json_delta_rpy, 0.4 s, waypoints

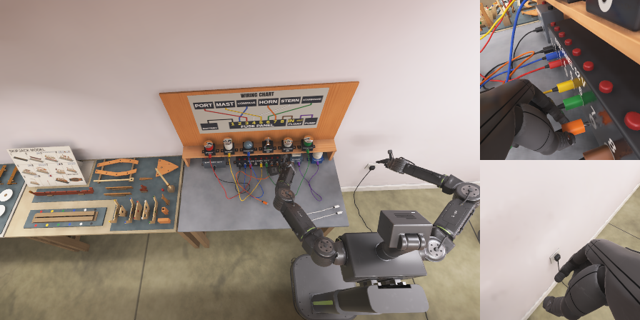R 614 -271 180, 43 47 -77, 34 -87 -35, 12, tips 12 22 105, 13 57 105, 6 37 62, -8 33 55, -18 33 50. L 679 359 33, 48 -4 -87, 7 -99 8, 4, tips 12 -27 105, 15 -48 106, 5 -38 53, -9 -36 47, -18 -35 43. Base. Camera -113 491 1538, 50 5 -87, -2 -100 -6

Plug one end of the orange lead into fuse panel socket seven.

{"right": {"position": {"x": -0.7, "y": 0.1, "z": 0.6}, "rotation": {"roll": 0.0, "pitch": -0.1, "yaw": 0.0}, "thumb": {"thumb_x": -0.1, "thumb_y": 0.1, "thumb_z": 0.0}, "index": {"index_x": -0.1, "index_y": -0.5, "index_z": 0.0}, "middle": {"middle_x": 0.0, "middle_y": 0.1, "middle_z": 0.2}, "ring": {"ring_x": 0.0, "ring_y": 0.0, "ring_z": 0.1}, "little": {"little_x": 0.1, "little_y": 0.1, "little_z": 0.2}}, "left": {"position": {"x": -6.8, "y": 0.5, "z": 0.9}, "rotation": {"roll": -0.1, "pitch": 0.0, "yaw": 0.0}, "grip": 0.00, "thumb": {"thumb_x": 2.0, "thumb_y": -7.0, "thumb_z": -2.0}, "index": {"index_x": 0.0, "index_y": 8.0, "index_z": -3.0}, "middle": {"middle_x": 0.0, "middle_y": 1.0, "middle_z": 1.5}, "ring": {"ring_x": 0.0, "ring_y": 1.0, "ring_z": 1.4}, "little": {"little_x": 0.4, "little_y": 0.0, "little_z": 1.3}}}
